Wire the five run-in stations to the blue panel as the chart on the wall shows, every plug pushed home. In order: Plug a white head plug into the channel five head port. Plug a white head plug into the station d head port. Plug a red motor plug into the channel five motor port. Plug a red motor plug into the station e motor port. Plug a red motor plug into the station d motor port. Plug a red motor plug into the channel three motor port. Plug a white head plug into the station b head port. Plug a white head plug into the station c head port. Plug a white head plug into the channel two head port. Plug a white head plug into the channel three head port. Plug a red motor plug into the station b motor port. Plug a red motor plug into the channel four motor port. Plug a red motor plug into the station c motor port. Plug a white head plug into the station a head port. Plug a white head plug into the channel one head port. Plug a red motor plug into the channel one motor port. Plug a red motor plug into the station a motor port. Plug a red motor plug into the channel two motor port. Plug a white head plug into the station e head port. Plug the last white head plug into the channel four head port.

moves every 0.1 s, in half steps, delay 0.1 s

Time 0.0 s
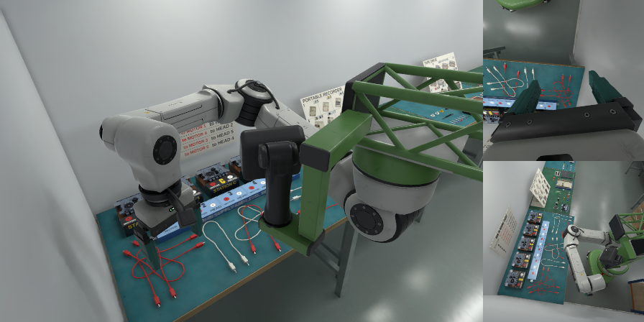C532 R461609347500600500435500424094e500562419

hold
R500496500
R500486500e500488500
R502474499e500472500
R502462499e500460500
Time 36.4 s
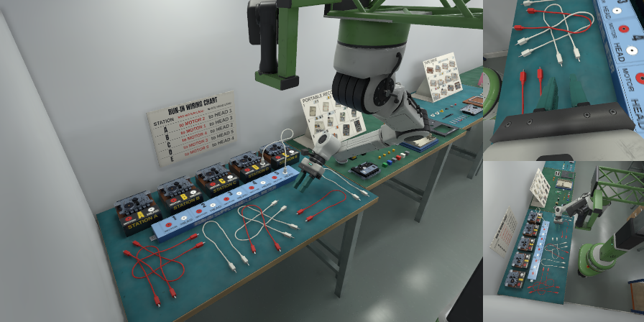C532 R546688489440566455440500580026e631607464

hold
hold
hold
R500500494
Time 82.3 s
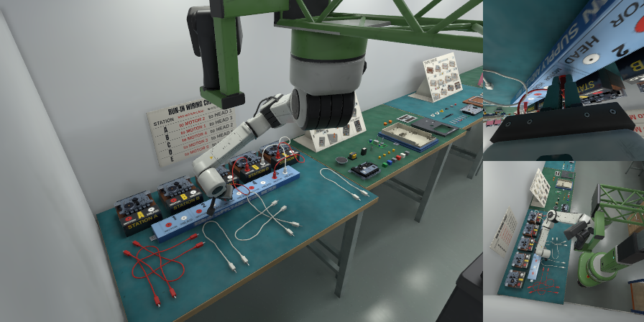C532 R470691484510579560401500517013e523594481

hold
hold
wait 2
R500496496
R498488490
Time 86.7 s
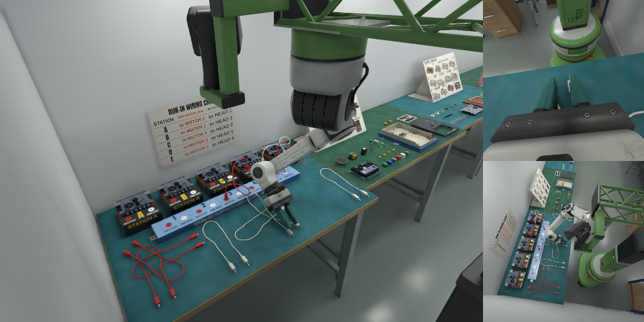C532 R534695442545563437418500443026e570605469

R494522496500500500500
R500514500
R500506500
R500502500
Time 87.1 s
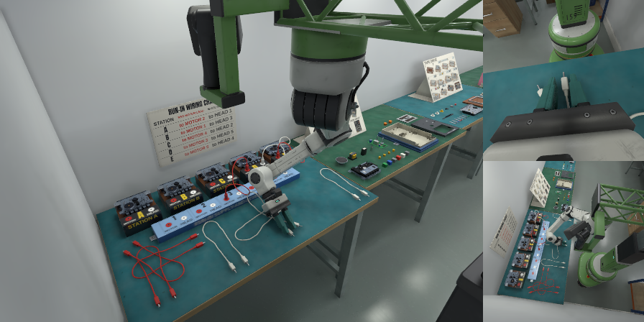C532 R533699442545563437418500442026e569608468

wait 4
R500500500500500500474
hold
hold
hold
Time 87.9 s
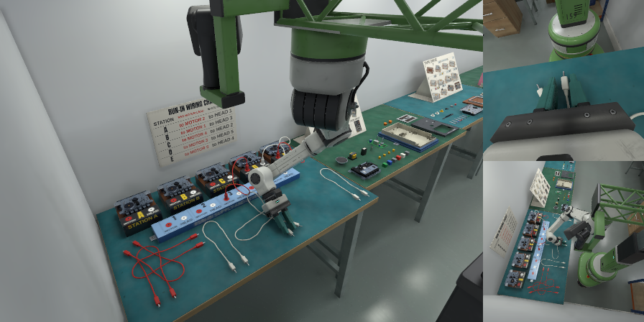C532 R533699442545563437418500442023e569608468

hold
hold
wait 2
R500496500
R500492500
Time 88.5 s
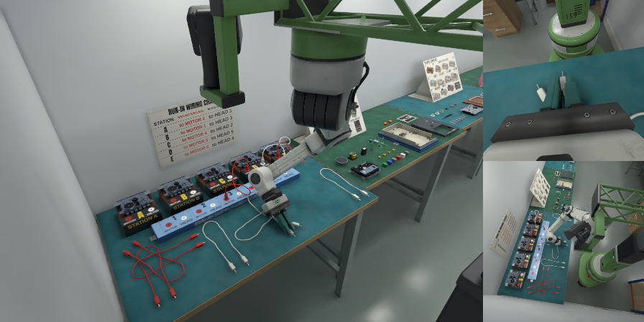C532 R533699442545563437418500442012e569608468

R498480501501500502500
R494460502503502503500
R486434507511504507500
R473412512517506511500e542446516
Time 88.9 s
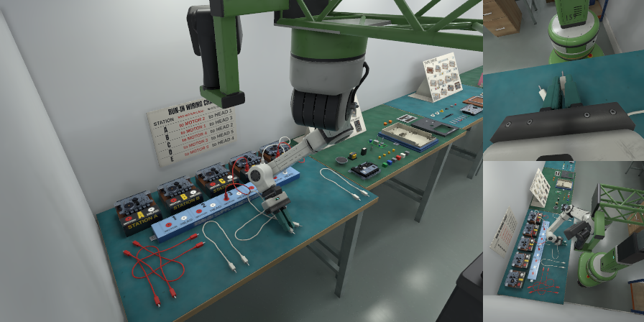C532 R532693442543566438418500443012e573602470

R462398518523506517500e546438515
R454392521528508519500e543432514
R449392523533510520500e535432513
R443398525533510520500e520440514
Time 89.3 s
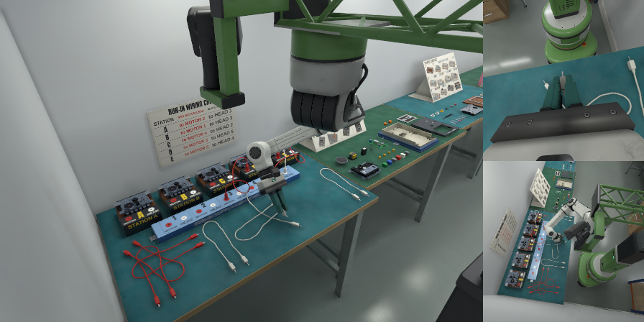C532 R523671446531581451415500447012e582588473

R434416530533510520500
R419442536535510519500
R403468544535510519500
R395488549535510519500e438498529
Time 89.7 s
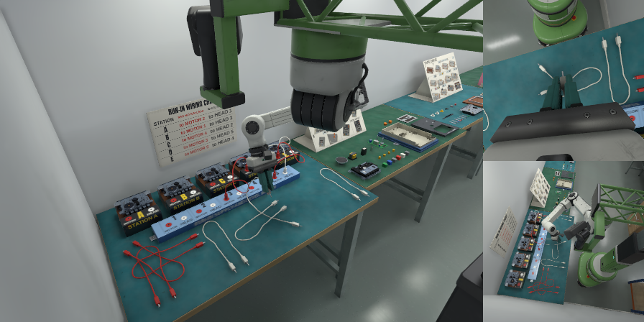C532 R508655453515595472411501454012e577580478

R389496551537510518500e429506528
R387500552539510518500e420506527
R385500553539510518500e413502525
R385500553538510516500e408502521
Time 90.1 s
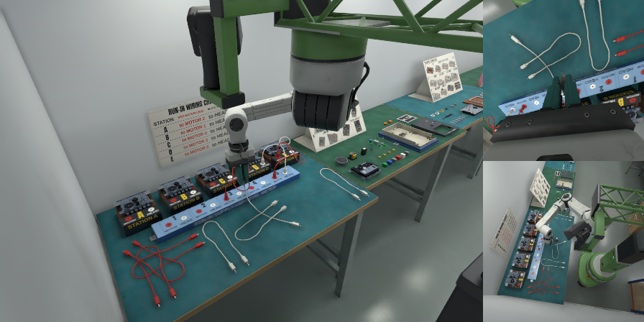C532 R485654464502600497408500461012e561581484

R385500553538510516500e404502516
R387502552540510515500e400500511
R391506551540510515500e400504505
R395514549539508513500e401512496
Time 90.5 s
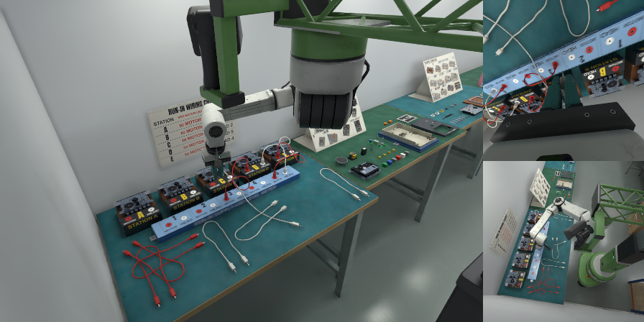C532 R460654475492596525405500468012e539581487

R406534545538508511500
R421560540540510511500
R437578532536508510500
R454582525529506509500
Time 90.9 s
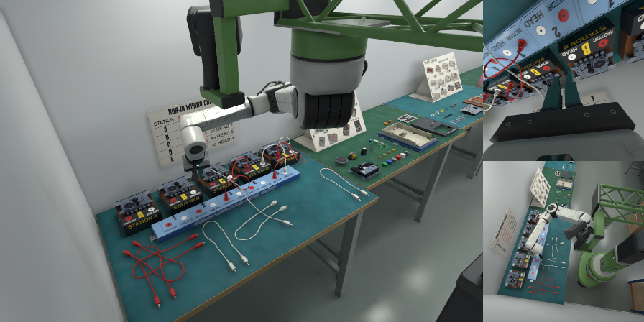C532 R441664484487585551403500474012e520588483

R472572521521504505500e449526476
R487554516511502502500e460510485
R496534512
R500518506
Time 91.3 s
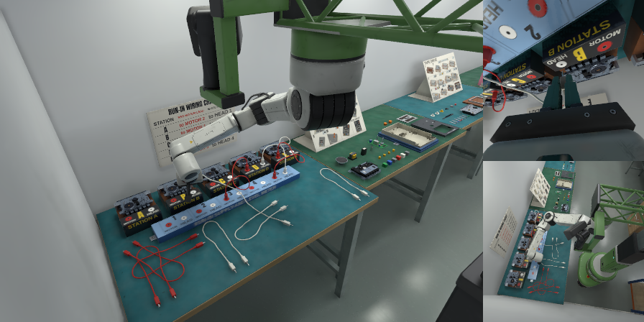C532 R435677488485578561403500477012e512592479

R501508504
hold
hold
hold
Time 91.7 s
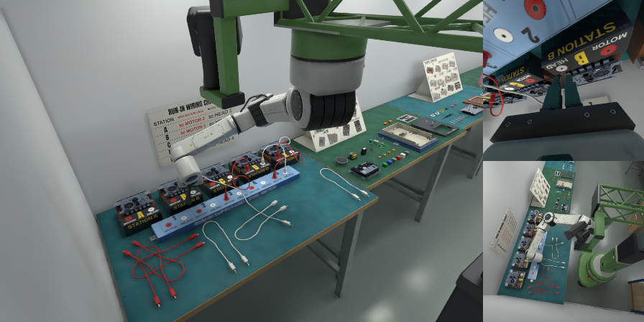C532 R435679489485578561403500477012e512592479

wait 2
R500504500e494496500
R500508500e487492499
R501512502e487492499
R501516502e484494497
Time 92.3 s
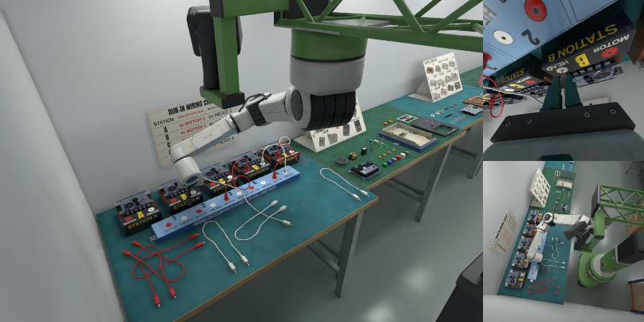C532 R435680489486578561403500477012e510591479

R500518500
R500518500
R501522502497500499500
R499522503496500500500
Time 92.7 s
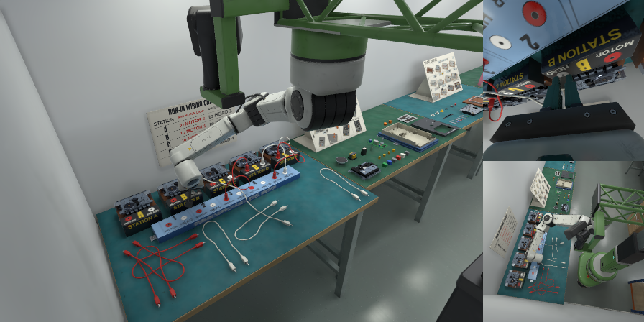C532 R435683490486577562403500477012e509591478

R499520503
R501512502
R500506500500498500500
R502502499
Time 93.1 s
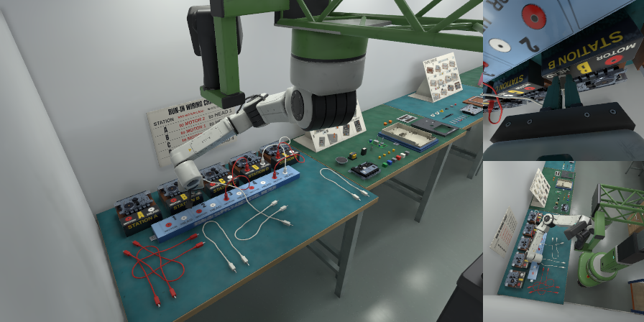C532 R435684490485578561403500477012e509592478

R501500497500500500500
hold
hold
R500500500500500500514
hold
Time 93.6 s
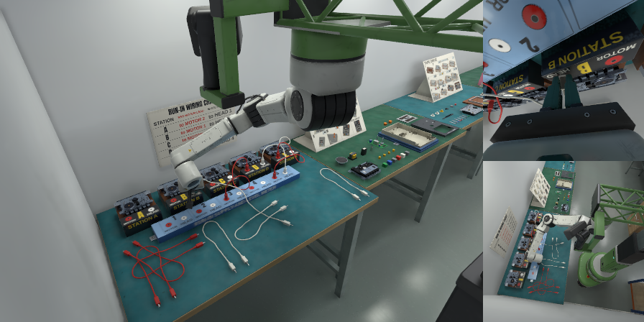C532 R435684489485577562403500477012e509592478

hold
hold
hold
hold
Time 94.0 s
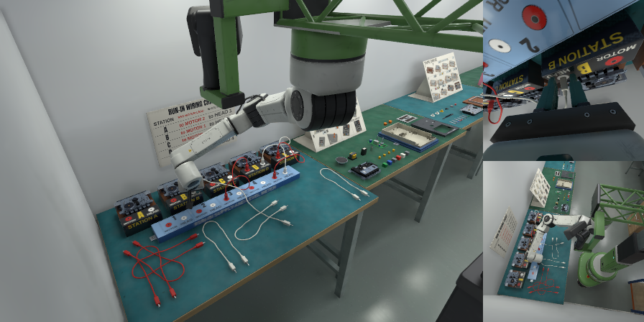C532 R435684489485577562403500477026e508592478

R501498497
R500496496
R503488490
R506472476
R510454462
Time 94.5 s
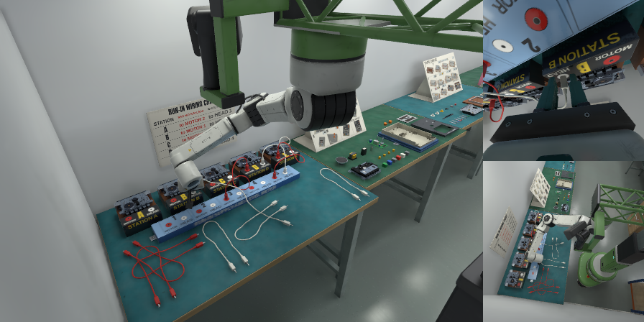C532 R436681487485577562403500477026e509590478

R512438451
R513426444e502472512
R517426441499504498500
R520432446497508499500
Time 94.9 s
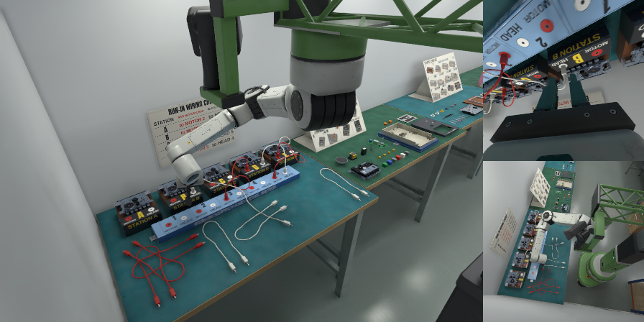C532 R439667475486577562403500478026e509584481

R525450459493518498500
R533468473490530497500e494490500
R539486486487542499500e496490501
R542494493483550500500e507502502
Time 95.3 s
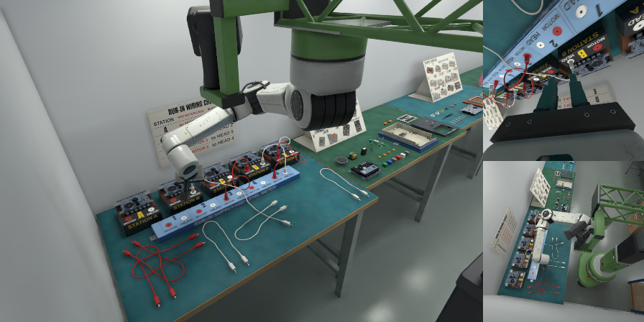C532 R445659469498582558400500498026e509581482

R546500498482554502500e515500505
R546500498482554502500e522500507
R546500498482554504500e536514506
R546500498483554506500e547522506
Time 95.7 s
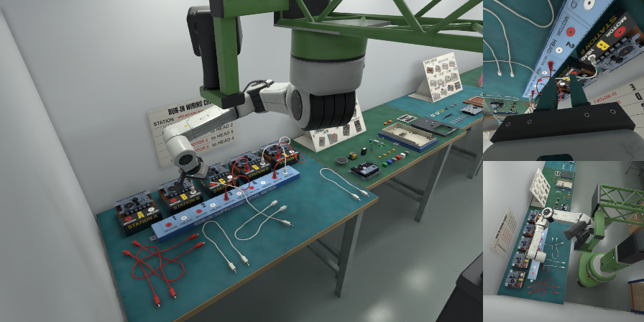C532 R455659468517589543407500537026e514583483

R546500498484554508500e546508509
R545500496484552510500e550504509
R546500498487552511500
R548500497488554513500
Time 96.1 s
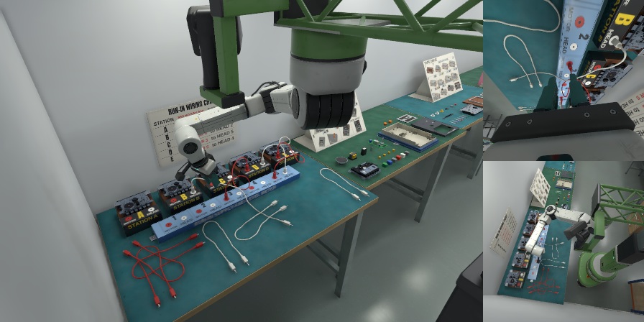C532 R465659468523594524429500570026e526585485

R546500498488554513500
R546500498490552514500
R546498498493552515500
R545500496494554517500e589534480
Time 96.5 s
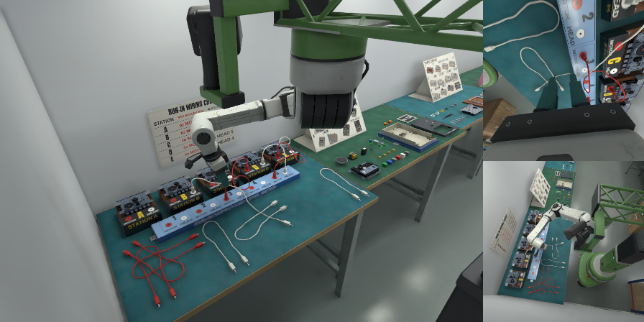C532 R475659467519598509461499592026e543590483

R546500498494554517500e590536473
R546500498495552517500e591532469
R546500498498552518500e589530463
R545500496500552517500e589530457
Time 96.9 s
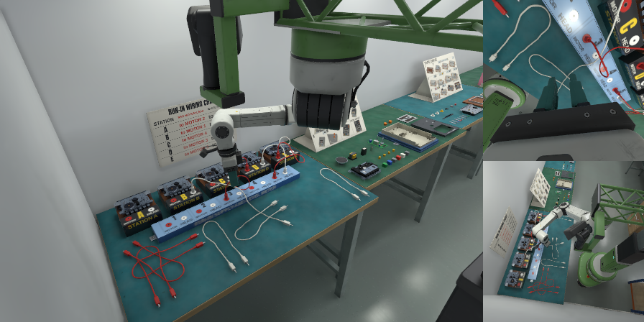C532 R485659467508600500500500600026e562598477

R546500498502552518500
R545498496504554518500
R546500498506554517500
R546500498507552514500
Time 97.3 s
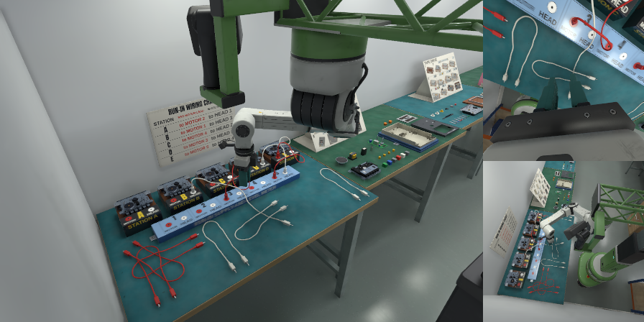C532 R495659466494600503539500592026e581603465

R546500498507552514500e569528428
R545500496510552516500e563530422
R545500496511554513500e556526422
R544502497513554512500e548524423
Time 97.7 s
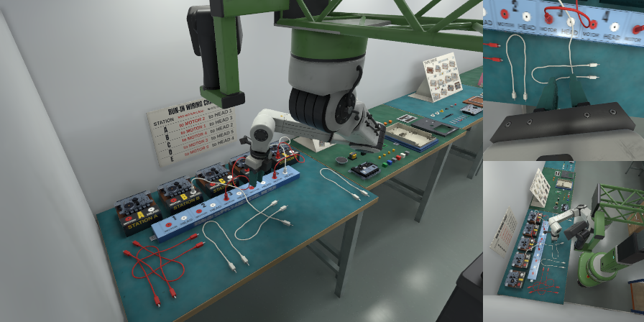C532 R504659466487598514572500570026e594609449

R540510498514552510500e536526425
R533520498516552509500
R527530499515554507500
R523536498517554506500
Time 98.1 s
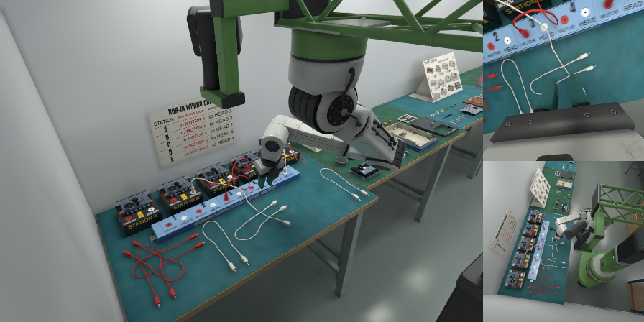C532 R512663465488595530593500536026e600615433

R521538499518552504500
R522538496515550501500e494510489
R518534498513542500500e495458580
R515526499510534498500e487420643
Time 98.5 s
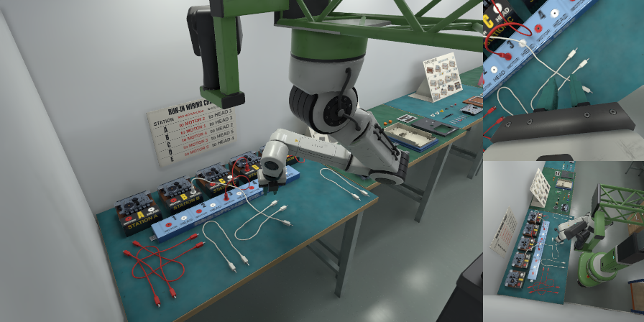C532 R516671465500590543600500501026e600615433

R511520500511530500500e464420645
R513522500511532500500e444440621
R517530500512540498500e425466598
R519536499515550494500e419496568
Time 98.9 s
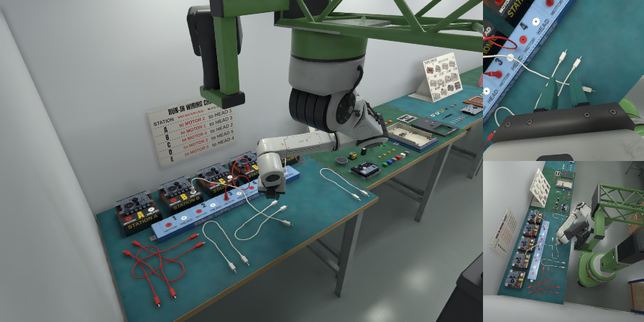C532 R519677465512586549597500477026e589603460

R521538499517554494500e427524533
R521538499516554492500e440538509
R521538499514552491500e444538504
R518534498512546491500e447528507
